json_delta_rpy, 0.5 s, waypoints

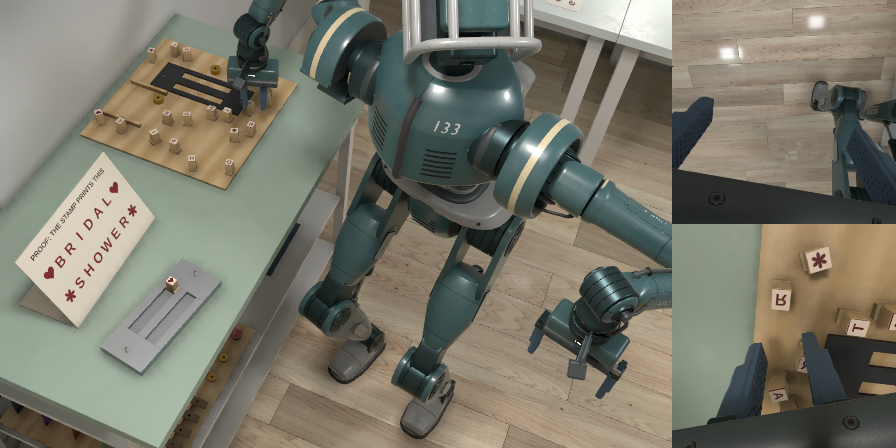R 21 -477 76, 1 1 -100, 59 -81 0, 30. L 296 433 302, 0 0 -100, 0 -100 0, 110. Base. Camera 1044 499 1456, -50 -35 -79, -63 78 5

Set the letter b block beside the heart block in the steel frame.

{"right": {"position": {"x": -87.0, "y": -39.3, "z": -10.2}, "rotation": {"roll": -0.3, "pitch": 0.1, "yaw": 3.2}}, "left": {"position": {"x": 0.0, "y": -0.2, "z": 0.2}}}
